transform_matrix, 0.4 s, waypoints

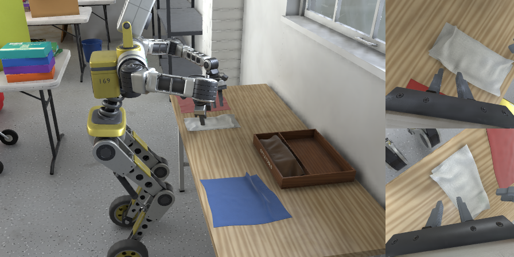R 361 -46 67, 17 33 -93, 32 87 37, 33. L 465 104 68, 12 -33 -94, -95 -31 -1, 31. Base. Camera 54 -1626 866, 14 87 -47, 99 -16 0
right matrix: -0.932 0.320 0.168 0.361 0.360 0.872 0.332 -0.046 -0.040 0.370 -0.928 0.067; gripper: 0.033
left matrix: 0.287 -0.950 0.122 0.465 -0.890 -0.311 -0.333 0.104 0.354 -0.014 -0.935 0.068; gripper: 0.031
base: 0.000 0.000 0.000

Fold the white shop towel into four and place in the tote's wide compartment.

right matrix: -0.800 0.587 0.127 0.375 0.592 0.735 0.331 -0.045 0.101 0.340 -0.935 0.066
left matrix: 0.210 -0.974 0.087 0.452 -0.913 -0.227 -0.340 0.115 0.351 -0.009 -0.936 0.068; gripper: 0.034
